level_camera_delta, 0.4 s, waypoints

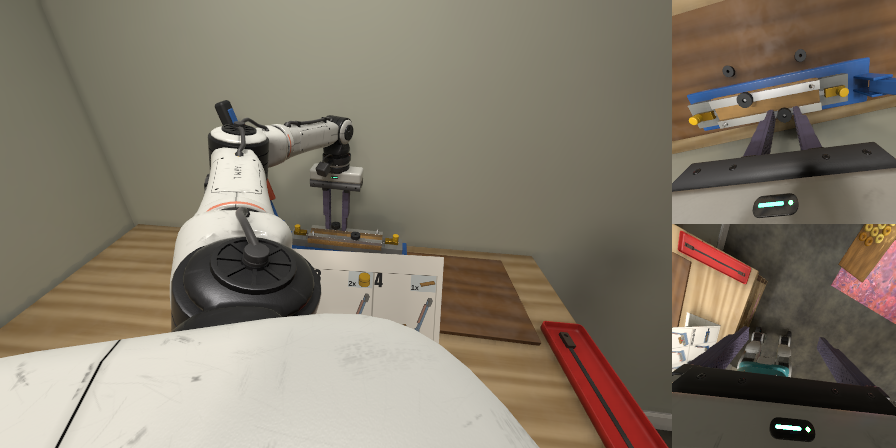R 372 103 -94, 0 100 0, 18 0 -98, 128. L 1 442 704, 0 100 1, -97 -1 23, 34. Base. Head 80 32. Camera 563, 0 53 85, 100 0 0

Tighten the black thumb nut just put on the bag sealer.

R500500500 L501500500500478499479 B500500500
